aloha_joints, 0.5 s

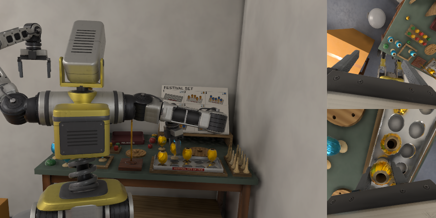R joints 113 113 -121 135 -113 91 -79, 241 -438 77, 4 -18 -98, -97 -23 0, 47. L joints 139 37 -108 78 -55 110 -140, 430 223 423, 0 0 -100, -2 -100 0, 110. Torso joints 385. Base. Camera -972 -19 547, 94 -27 -20, -27 -96 4
[2.425, 0.646, -1.893, 1.365, -0.953, 1.917, -2.439, 1.00, 1.964, 1.968, -2.108, 2.352, -1.976, 1.588, -1.374, 0.42, 0.385, 0.000, 0.000, 0.000]

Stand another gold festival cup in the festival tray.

[2.427, 0.643, -1.892, 1.358, -0.952, 1.922, -2.441, 1.00, 1.934, 1.957, -2.176, 2.335, -2.031, 1.511, -1.353, 0.38, 0.383, 0.000, 0.000, 0.000]
